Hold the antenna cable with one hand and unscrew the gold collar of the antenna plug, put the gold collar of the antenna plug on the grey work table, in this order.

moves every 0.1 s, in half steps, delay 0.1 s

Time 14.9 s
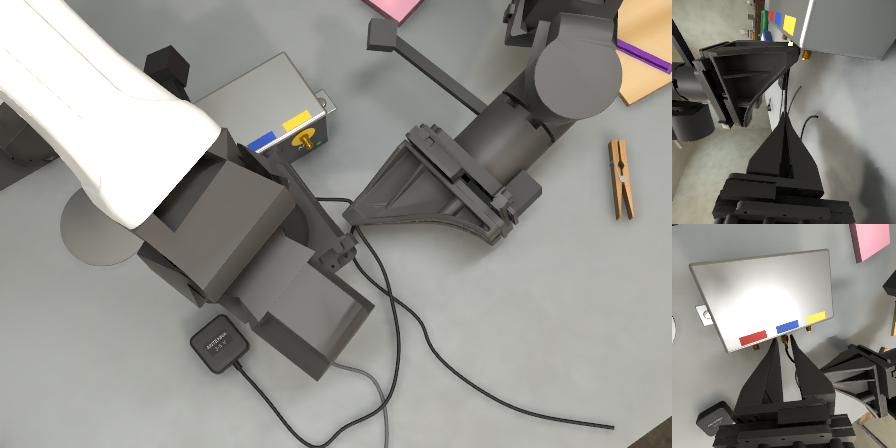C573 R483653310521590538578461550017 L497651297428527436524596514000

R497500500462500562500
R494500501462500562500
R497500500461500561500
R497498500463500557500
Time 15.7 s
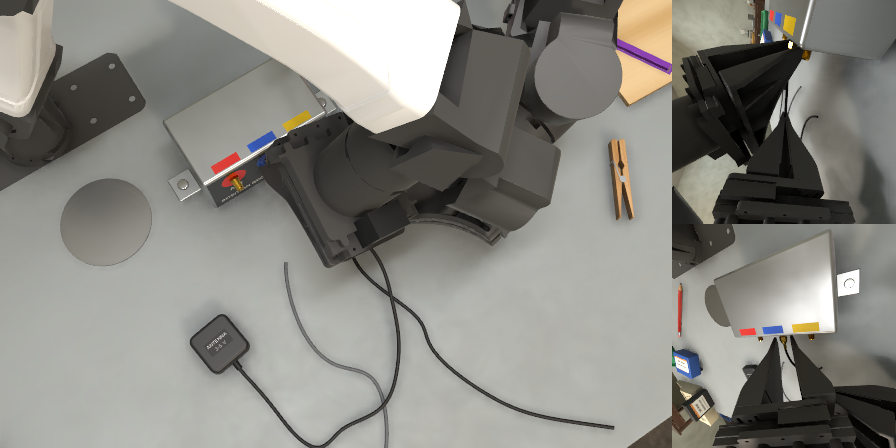C573 R482652310458591498578537550017 L497651297428527436524596514000

hold
R500500500499498502489
hold
hold
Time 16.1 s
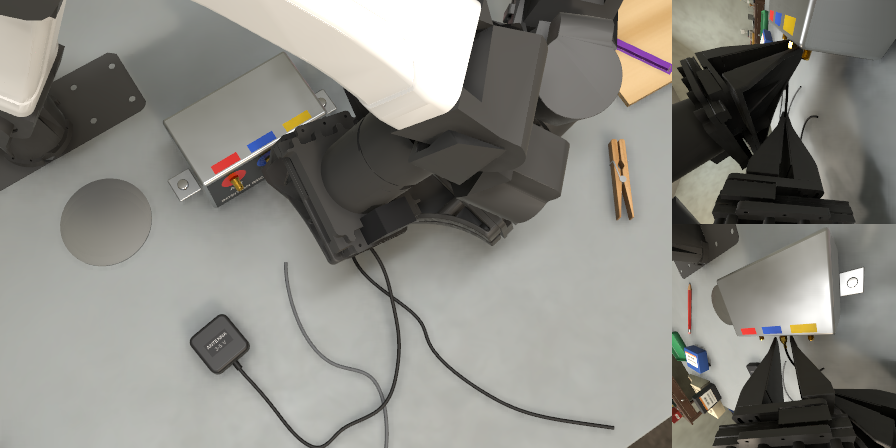C573 R482652310455589496577541549008 L497651297428527436524596514000

hold
hold
R500500500505500494500
R503502500513500480500
R502502501524500463500
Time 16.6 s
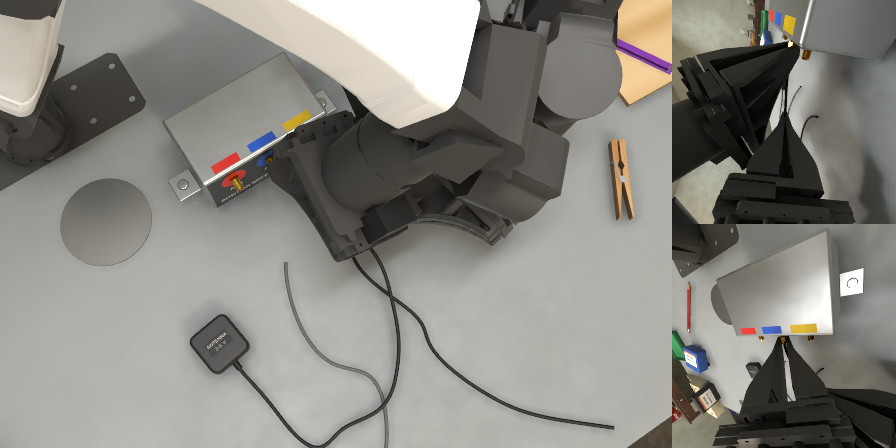C573 R482652310456590497577539549007 L497651297428527436524596514000

R504504501532500449500
R504504501537500443500
R504502501538500438500
R504502501538500438500
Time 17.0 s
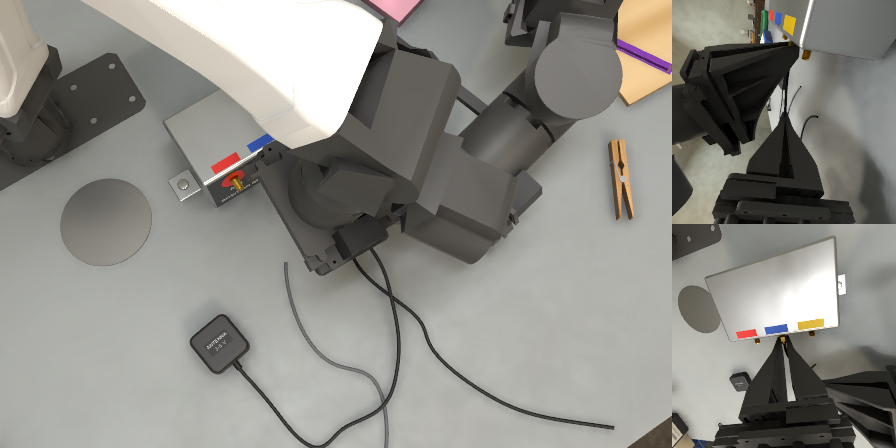C573 R483652310483598514584507553007 L497651297428527436524596514000

R503502500538498438500
R503502500538498438500
R503502500538498438500
R503502500538500438500
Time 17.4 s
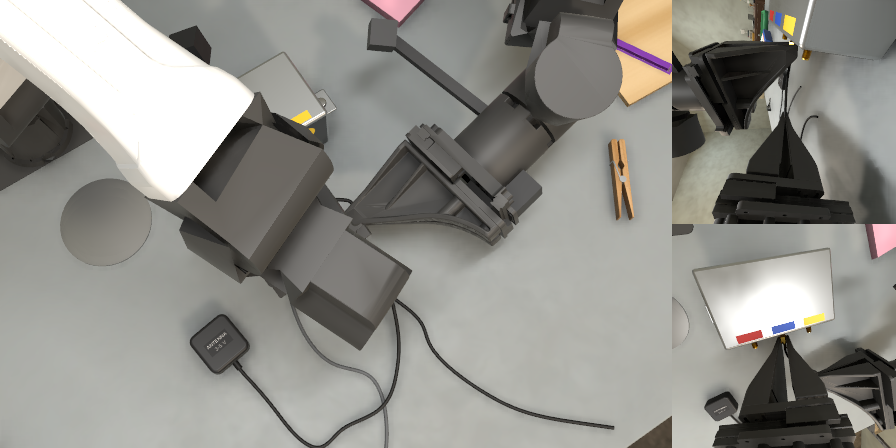C573 R483652310518591536579464550007 L497651297428527436524596514000

R503500500537500440500
R503500500535500439500
R503500500536500437500
R503498500535500441500
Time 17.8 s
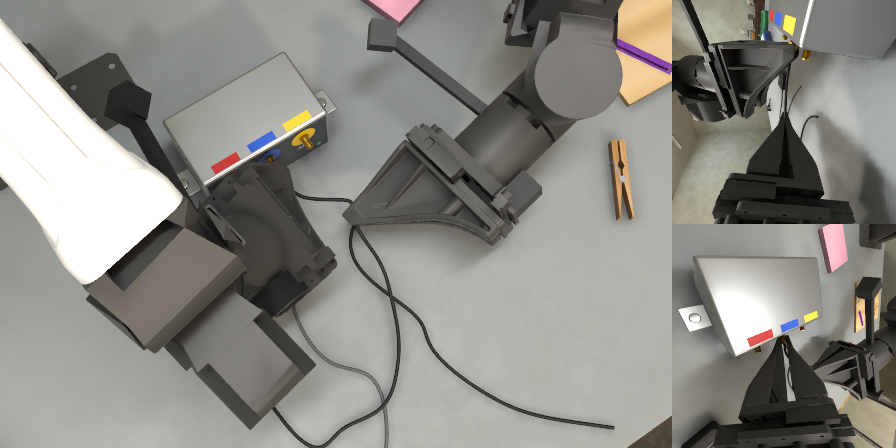C573 R483652310547569555559429539007 L497651297428527436524596514000

R503498500530500448500
R504498498522502459500
hold
R505500496
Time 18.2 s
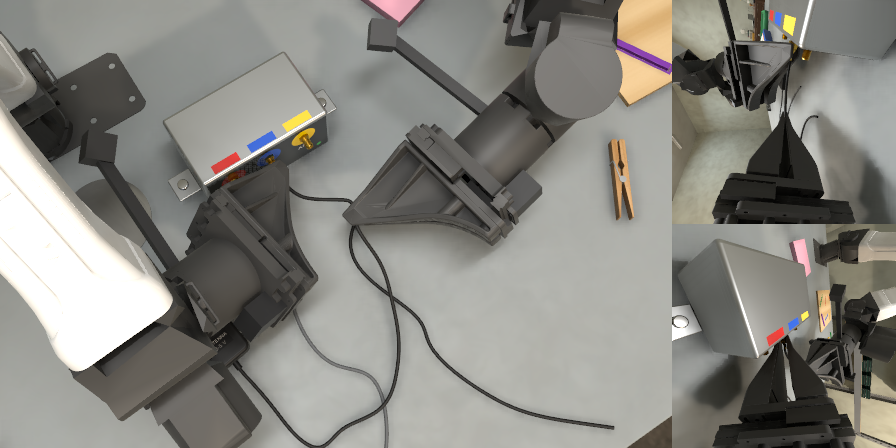C573 R483652310563544565537410524007 L497651297428527436524596514000

hold
hold
R505500496501502496510
hold
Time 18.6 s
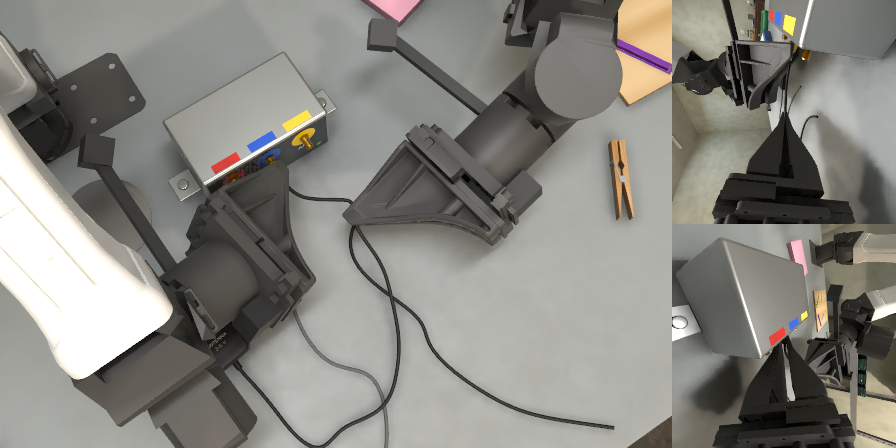C573 R483652310563542565536410524007 L497651297428527436524596514000

hold
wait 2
R502502497495500506500
R501502498487500520500
R500502500476500534500
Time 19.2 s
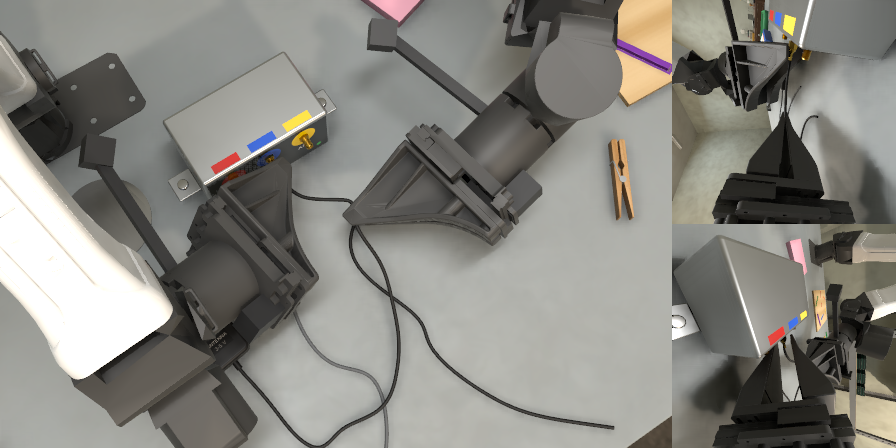C573 R483652310563543565536410524017 L497651297428527436524596514000

R500500500467500545500
R500502500463500555500
R500504497462502559500
R501502496461502561500
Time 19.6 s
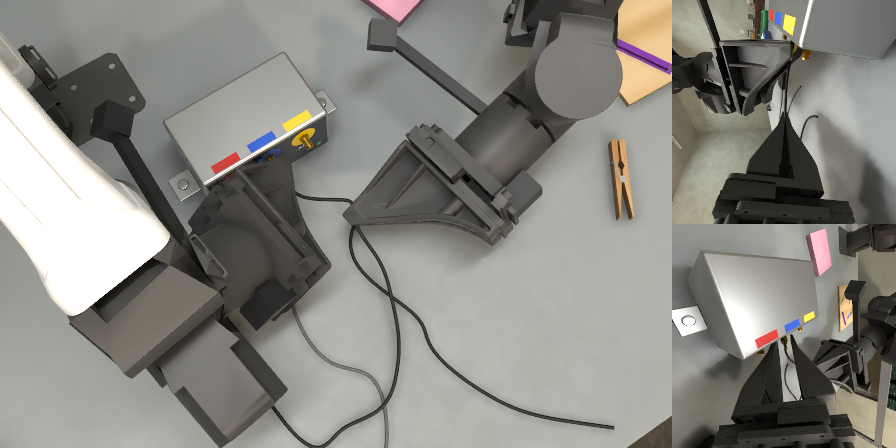C573 R483652311549566556557427537017 L497651297428527436524596514000

R501500496459502559500
R501498496459500559500
R500496497460500558500
R500498497462500559500
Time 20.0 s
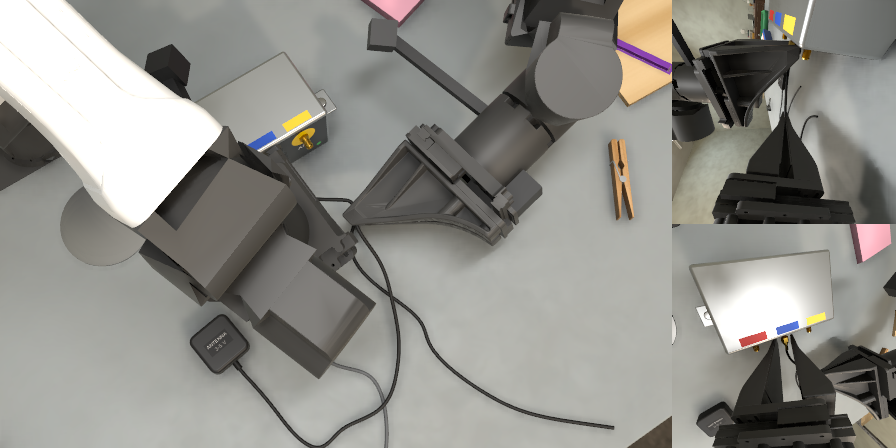C573 R483653310521590538578462550017 L497651297428527436524596514000

R497500500461500561500
R497500500461500561500
R497498500461500561500
R497498500463500557500
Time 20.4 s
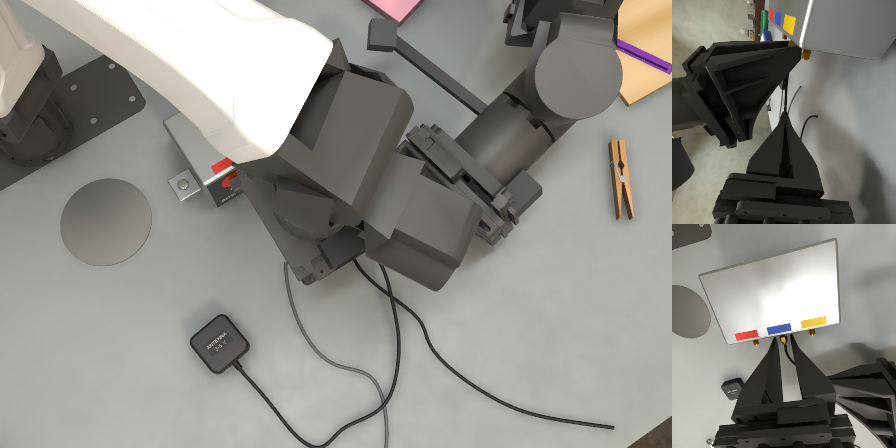C573 R483653310487598516584502554017 L497651297428527436524596514000

R497498500467500553500
R497498500475500539500
hold
hold
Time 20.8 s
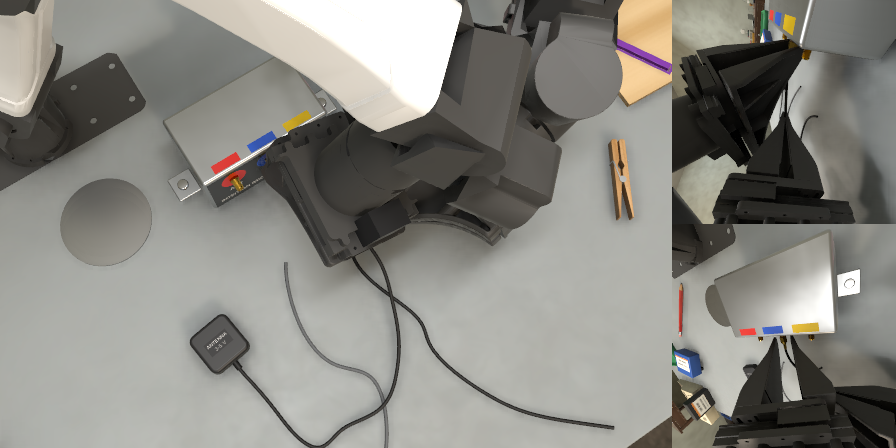C573 R482652310457590497578538550017 L497651297428527436524596514000

hold
R503500500499498502489
hold
R500502500499500502500
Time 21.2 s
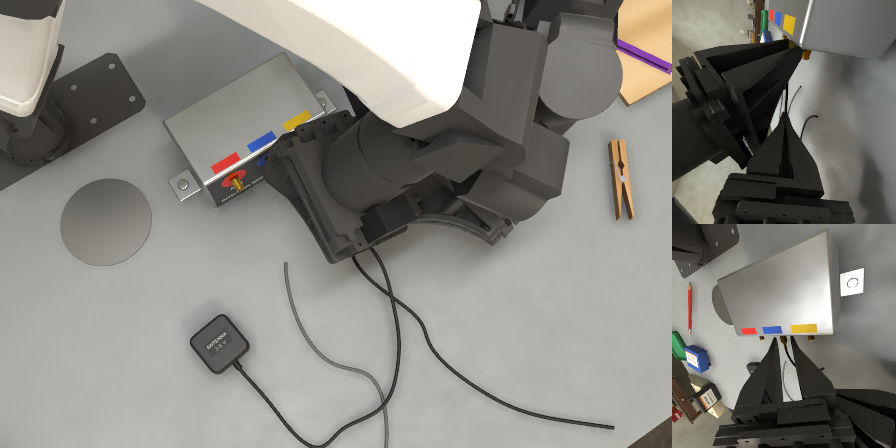C573 R482652310455589495577542549011 L497651297428527436524596514000

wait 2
R500502500505500494497
R500502500514500478500
R502502501524500463500
R502504501532502449500
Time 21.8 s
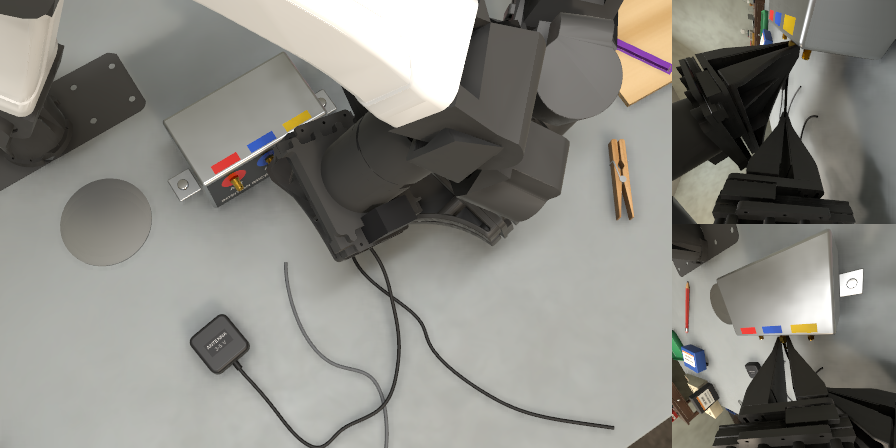C573 R482652310458591498578537550008 L497651297428527436524596514000

R504504501537500443500
R504504501538500438500
R504502501538500438500
R504502501538500438500
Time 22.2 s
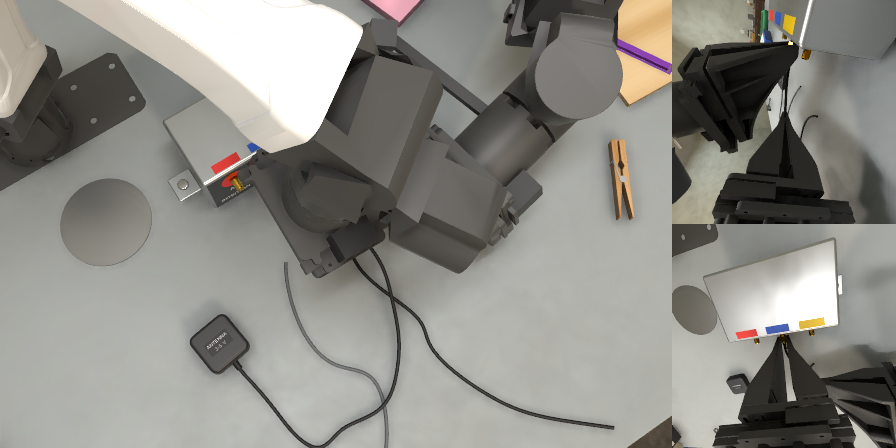C573 R483652310488598517584501554008 L497651297428527436524596514000

R504502501538498438500
R503502500537498440500
R503502500537498440500
R503502500538500438500
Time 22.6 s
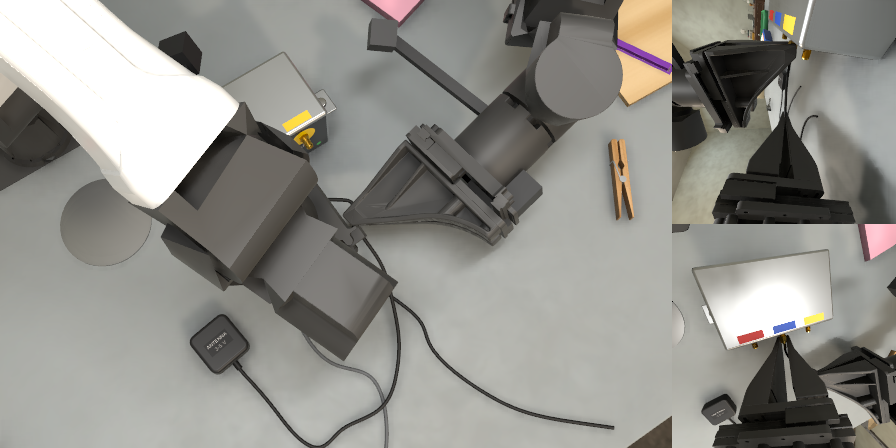C573 R483652310522590538577459549008 L497651297428527436524596514000

R503500500538500438500
R503500500538500438500
R503500500535500441500
R503498500530500448500
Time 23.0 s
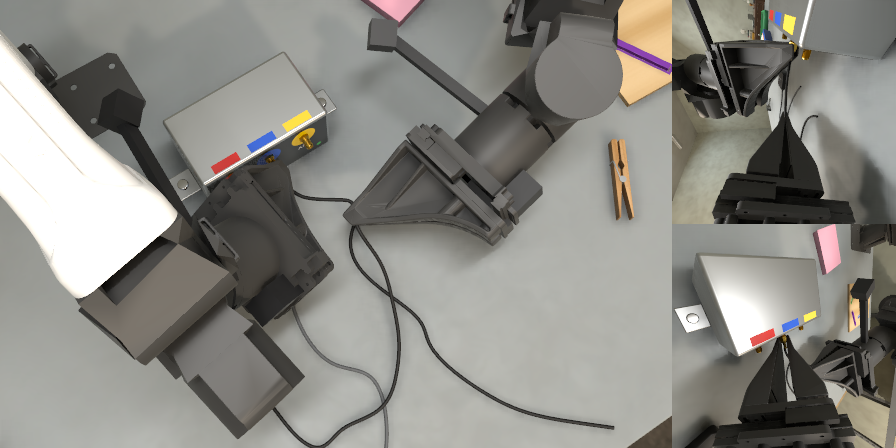C573 R483652310550565557556426536008 L497651297428527436524596514000

R504500498521502460500
R505500496511502476500
hold
hold
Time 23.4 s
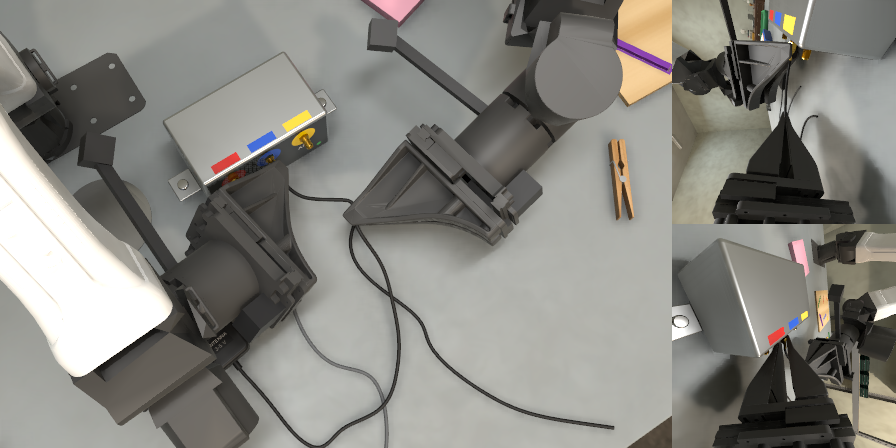C573 R483652310563543565537410524008 L497651297428527436524596514000

R505500496501502496500
hold
R505500496501502496509
hold
